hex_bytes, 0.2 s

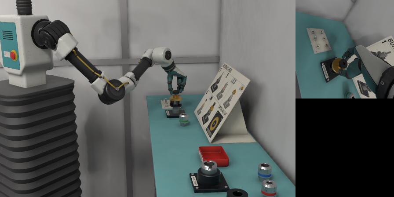R 133 450 1759, 0 100 1, 75 -1 66, 39, tips 16 21 124, 23 74 126, 6 74 126, -10 42 62, -22 40 56. Base. Camera 578, 0 27 96, 100 2 0

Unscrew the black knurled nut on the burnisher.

8008087FC80080BD449627F37F180C8008008008008008008007FF8138047F3810800800800
